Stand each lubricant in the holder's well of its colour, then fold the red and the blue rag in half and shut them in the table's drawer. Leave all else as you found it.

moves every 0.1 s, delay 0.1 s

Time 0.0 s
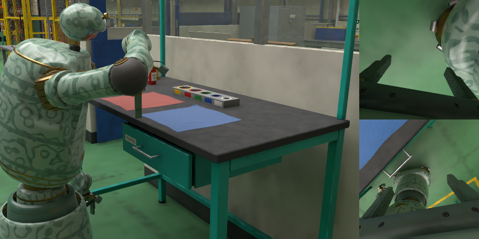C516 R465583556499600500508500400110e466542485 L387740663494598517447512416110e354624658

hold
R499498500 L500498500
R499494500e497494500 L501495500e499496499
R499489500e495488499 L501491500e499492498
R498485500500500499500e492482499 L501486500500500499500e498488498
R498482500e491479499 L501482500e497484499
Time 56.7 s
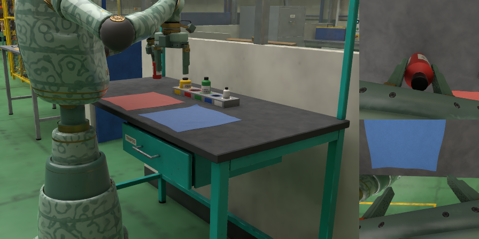C516 R492553576500600500575500434110e456517516 L476575770515599509545501411047e404549745

L529487456499509499500e517485513
L528487457500509500500e522486510
L528487456500509500500e529491502
L530486456499509499500e531489502
L530487455499510499500e533486502
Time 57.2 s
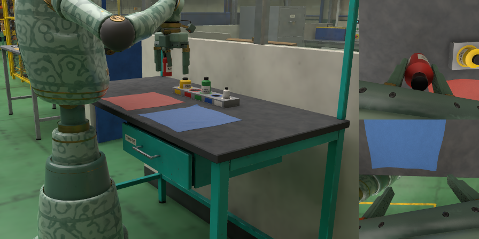C516 R492553576500600500575500434110e456517516 L490569748516599506530501405047e415543749

L528487456499509500500e535489496
L528487456499509500500e537489492
L529487456499509500500e537488490
L529488457500509499500
L528490457500509499500
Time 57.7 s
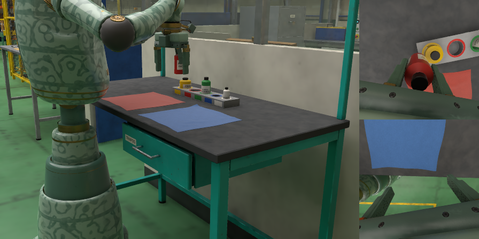C516 R492553576500600500575500434110e456517516 L505563724516599503514500401047e434537746

L527496458500509499500e532495479
L525502461499508500500
L522511466499507500500
L519519471500506499500
L513527479500504499500
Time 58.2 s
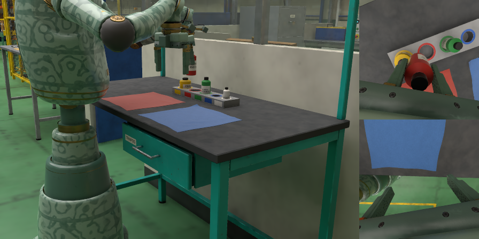C516 R492553576500600500575500434110e456517516 L518563704516599500499500400047e449536734

L507531488500503499500
L503528495
L501520499
L499510500
hold
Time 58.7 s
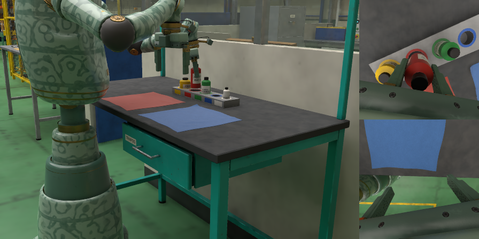C516 R492553576500600500575500434110e456517516 L522576697517598500494500400047e449542725

hold
hold
L500500501
L500502503
L500503503
L499504502
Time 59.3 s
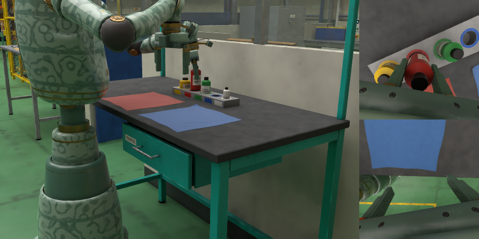C516 R492553576500600500575500434110e456517516 L522578698518598499495500400047e449543726

L499504500
L499504500
L500503499
hold
hold
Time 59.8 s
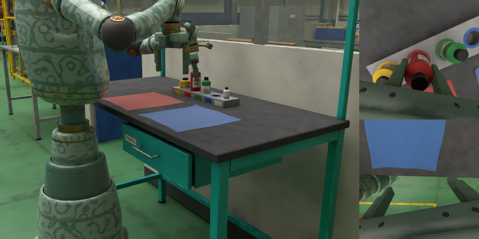C516 R492553576500600500575500434110e456517516 L522580698518598499495500400047e448544725

L499499500
hold
L499502501
L500507500
L500510500
L499512500
L499509500
